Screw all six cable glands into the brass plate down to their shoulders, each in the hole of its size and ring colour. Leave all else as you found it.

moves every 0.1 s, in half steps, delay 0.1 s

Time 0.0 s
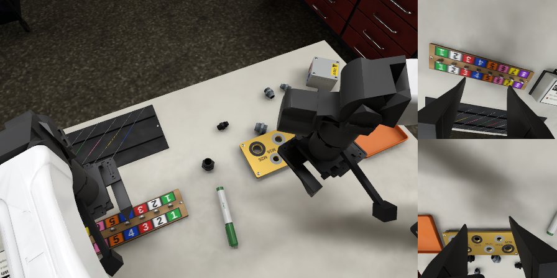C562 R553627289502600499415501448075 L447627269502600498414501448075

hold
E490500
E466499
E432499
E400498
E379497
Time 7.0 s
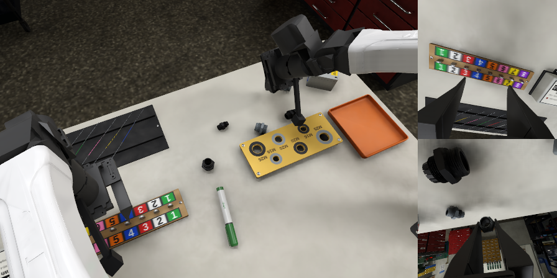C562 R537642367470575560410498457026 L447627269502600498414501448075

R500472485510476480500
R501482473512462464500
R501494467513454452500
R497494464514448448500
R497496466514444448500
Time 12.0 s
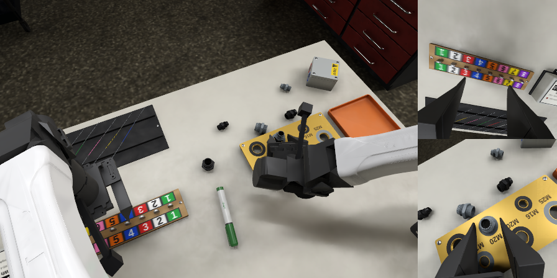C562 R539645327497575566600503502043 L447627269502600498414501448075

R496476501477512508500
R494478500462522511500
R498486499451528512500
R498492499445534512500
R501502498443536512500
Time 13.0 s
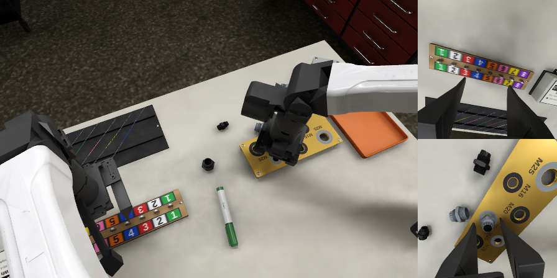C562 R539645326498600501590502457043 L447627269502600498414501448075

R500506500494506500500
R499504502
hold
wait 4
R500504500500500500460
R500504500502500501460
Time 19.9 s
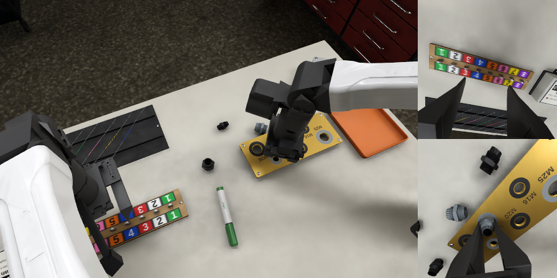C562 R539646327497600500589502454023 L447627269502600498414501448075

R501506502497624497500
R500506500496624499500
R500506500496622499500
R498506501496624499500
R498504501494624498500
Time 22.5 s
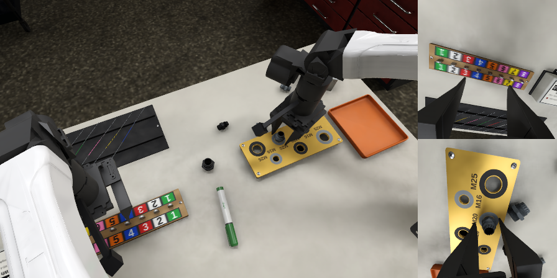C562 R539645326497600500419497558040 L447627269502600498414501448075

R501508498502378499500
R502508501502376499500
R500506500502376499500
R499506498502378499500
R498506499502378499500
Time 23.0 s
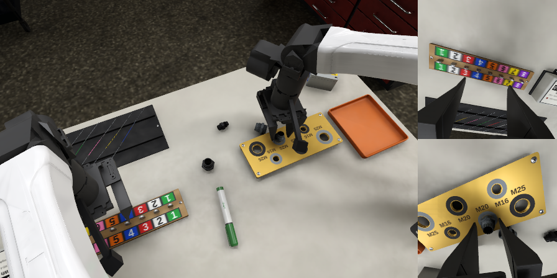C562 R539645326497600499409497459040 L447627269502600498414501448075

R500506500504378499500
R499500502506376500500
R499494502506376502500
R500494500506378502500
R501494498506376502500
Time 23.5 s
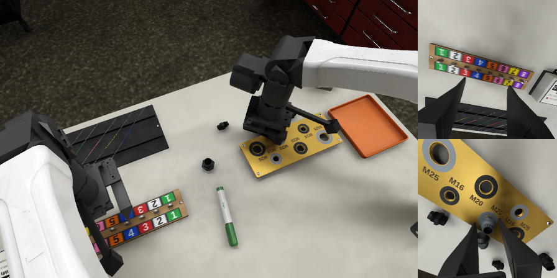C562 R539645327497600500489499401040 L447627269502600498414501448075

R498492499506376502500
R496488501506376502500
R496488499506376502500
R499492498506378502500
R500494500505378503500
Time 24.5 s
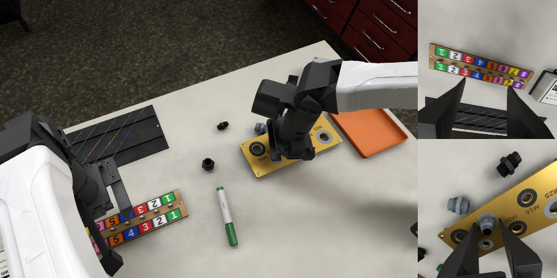C562 R539646327498600499600502502040 L447627269502600498414501448075

R501492502501500502460
R500494500
R498496499
R500496500500500500500
R500496500500508500500
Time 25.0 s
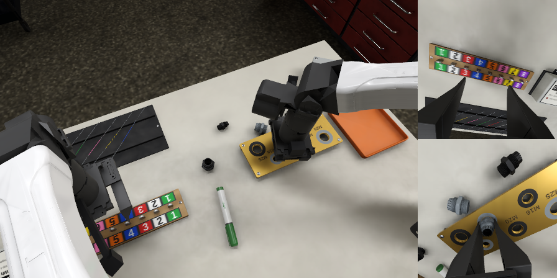C562 R539646326497600499600503502023 L447627269502600498414501448075

R500500500500546500500
R499504502499590498500
R501506504497618497500
R505506505497626497500
R501506502496626499500
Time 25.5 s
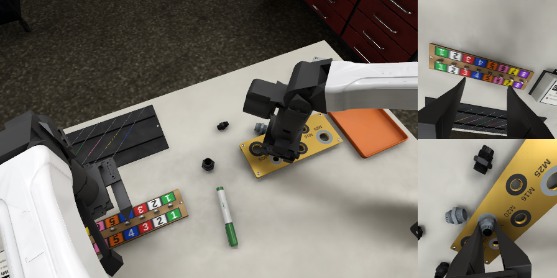C562 R539646327498600499583502445023 L447627269502600498414501448075

R500506500496624499500
R500504500496624499500
R500504500494624498500
R500504500494626498500
R500502500494624498500
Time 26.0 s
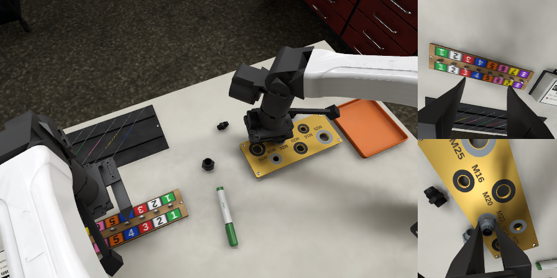C562 R539646327497600499493499400023 L447627269502600498414501448075

R498496499496624501500
R498490501495624503500
R498490499495622503500
R500490500495624503500
R500490500495622503500
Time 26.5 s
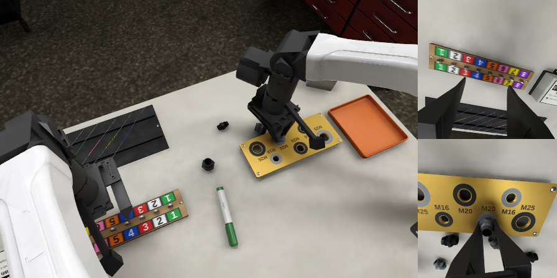C562 R539646327497600500410498456023 L447627269502600498414501448075

R500490500495622503500
R500490500495622505500
R500490500495622505500
R497492497495620503500
R496492493495614503500
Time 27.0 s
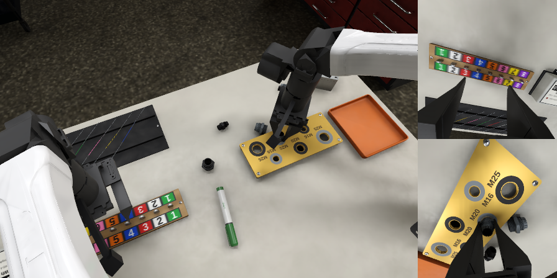C562 R539646327497600500417497555023 L447627269502600498414501448075

R499494498498576501500
R502496501499532502517
hold
R499494498
hold
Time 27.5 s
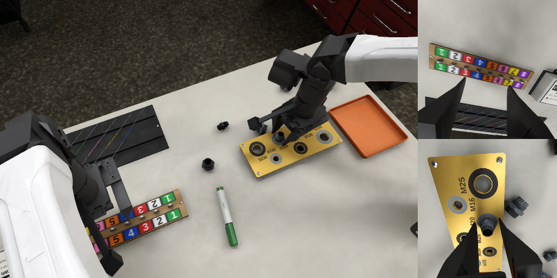C562 R539646327498600500448499586040 L447627269502600498414501448075

R498492499499494502500
R499492502499454502500
R498494501501410502500
R493498502501384502500
R497506497502378499500
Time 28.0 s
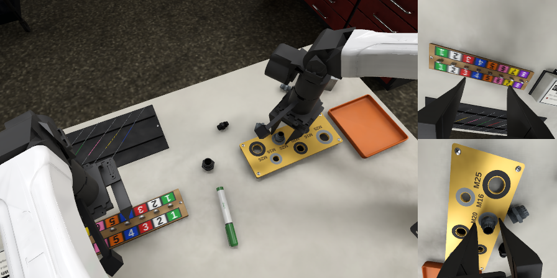C562 R539645326496600500413497550040 L447627269502600498414501448075

R501510498502378499500
R502510499502376499500
R501508498502374499500
R499506498502378499500
R499506498502380499500
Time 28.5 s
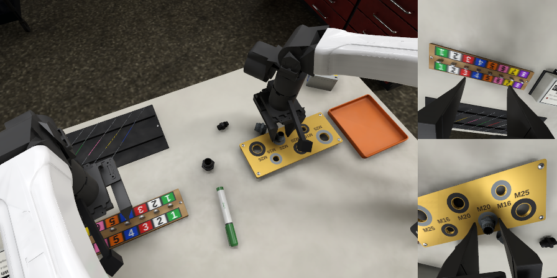C562 R539646326497600500409497459040 L447627269502600498414501448075

R500504500502376499500
R498500501504376499500
R498494501506376502500
R498496501506378502500
R500496500506376502500
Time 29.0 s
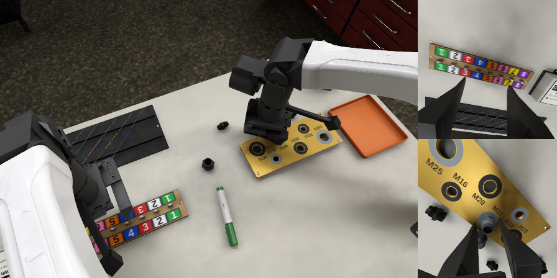C562 R539646327497600499500499400040 L447627269502600498414501448075

R500492500506376502500
R498488499508378502500
R496488499508378502500
R498492499506378502500
R499494502503378503500
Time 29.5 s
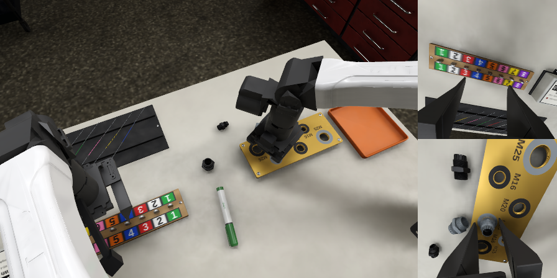C562 R539646326498600500586502450040 L447627269502600498414501448075

R501494502503386503500
R500492500501426502500
R501492502501468502500
hold
hold
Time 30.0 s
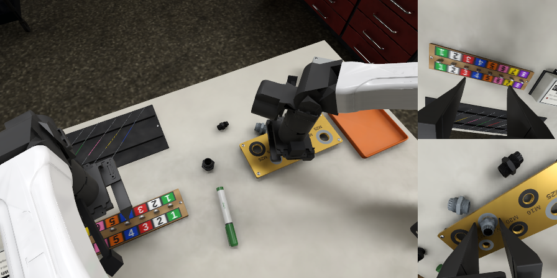C562 R539646327497600500600503502040 L447627269502600498414501448075

R500494500499500502460
R501496498
hold
R500496500500508500500
R500502500500548500500
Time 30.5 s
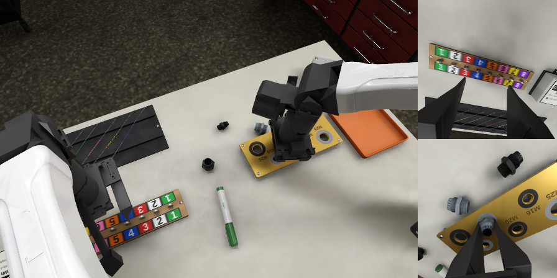C562 R539646326497600500600503501023 L447627269502600498414501448075

R500506500499592498500
R501506502497618497500
R505506505497624497500
R501506502496626499500
R500506500496624499500
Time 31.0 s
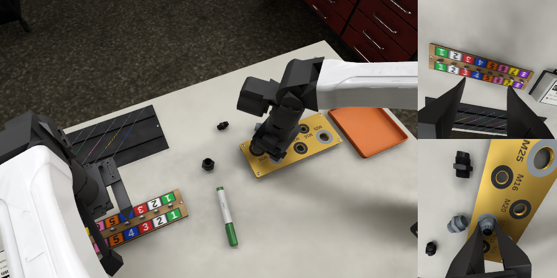C562 R539647327497600500562501421023 L447627269502600498415501448075

R500506500494622498500
R500504500494624498500
R500504500494624498500
R500502500494626498500
R500496500496624501500
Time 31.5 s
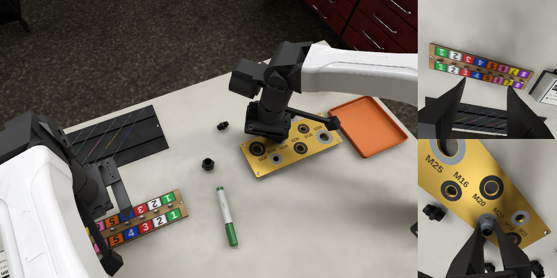C562 R539647327497600500464499407023 L447627269502600498414501448075

R499490502495626503500
R500490500495624503500
R500490500495622503500
R500492500495624503500
R500492500495624503500
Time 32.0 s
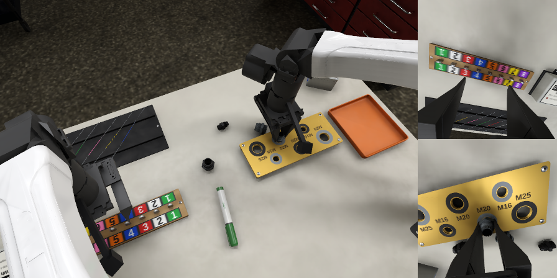C562 R539646327497600501401497486023 L447627269502600498414501448075

R500492500495622503500
R500492500495624505500
R497492495495620505500
R496492493495612503500
R499494498498576501500
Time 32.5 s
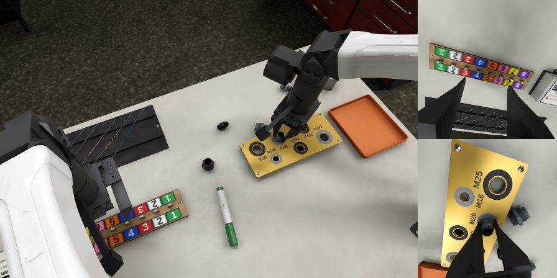C562 R539646326497600500437498578023 L447627269502600498414501448075

R502496501498532501517
hold
R499496498
hold
R500496500502494501500
R500496500502454501500
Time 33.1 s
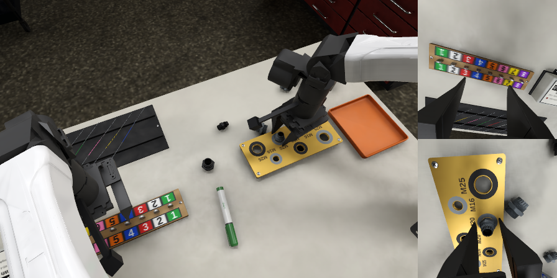C562 R539646327497600499448499585040 L447627269502600498414501448075

R501496502502410501500
R496498501502382501500
R497504497502376501500
R501508498502378499500
R501508498502378499500
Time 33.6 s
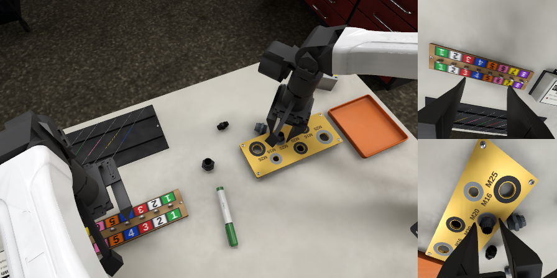C562 R539645326497600500402497520040 L447627269502600498414501448075

R499508498502376499500
R499508498502378499500
R500506500502376499500
R499506502502376499500
R499500502504378499500
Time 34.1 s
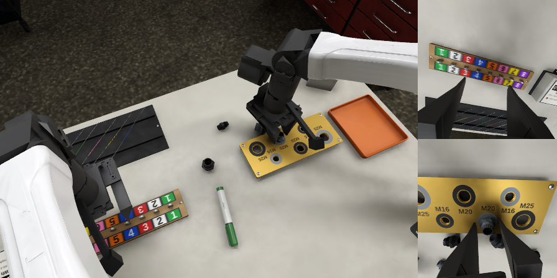C562 R539646326497600500434498425040 L447627269502600498414501448075

R498494501506378502500
R498494499506376502500
R501494498506376502500
R501490498506378502500
R498488499506380502500
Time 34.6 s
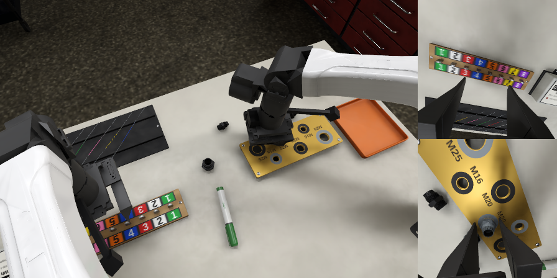C562 R540647326498600499531500405040 L447627269502600498414501448075

R496490499506376502500
R496494499506374502500
R500494500505376503500
R501494502503386503500
R500492500501426502500
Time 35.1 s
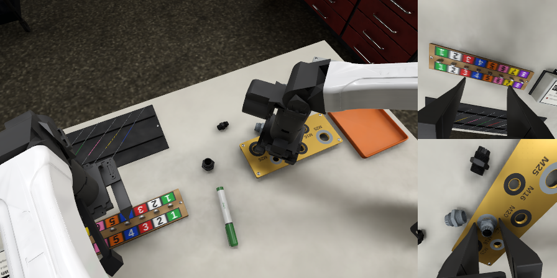C562 R539646327497600500595502469040 L447627269502600498414501448075

R499492502501470502500
hold
hold
R499494502499500502460
R500496500
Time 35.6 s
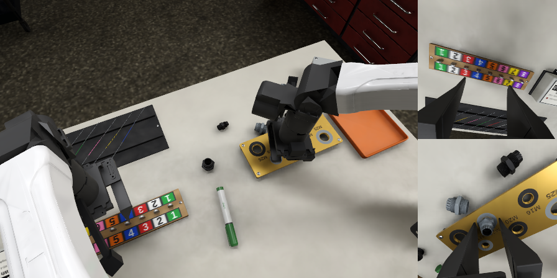C562 R539646326498600499600502502040 L447627269502600498414501448075

hold
R500498500502508501500
R500502500501546498500
R501506502499590498500
R503508505497618497500
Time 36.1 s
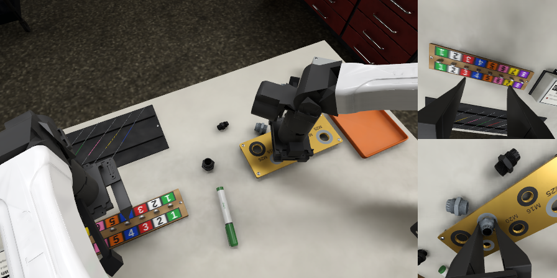C562 R539647326497600499599502483023 L447627269502600498414501448075

R504508507497626497500
R503506503497626497500
R503506503497626497500
R501506502496626499500
R502506501494626498500
